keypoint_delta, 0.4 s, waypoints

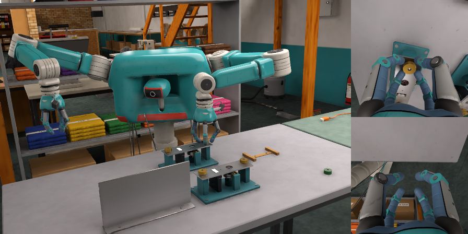R -440 357 1157, 1 100 0, -95 1 31, 34, tips 0 -24 123, 24 0 123, 0 24 123, -24 0 123. L 91 437 1201, 0 100 1, 99 0 -10, 30, tips 0 21 123, 21 0 123, 0 -22 123, -22 0 123. Camera 522, -1 28 96, 100 5 0

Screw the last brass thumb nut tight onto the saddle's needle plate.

R500500500495501501504500499t500500500i500500500m500500500r499500500 L500499500487501496514501506t500495500i496500500m500510500r505500500
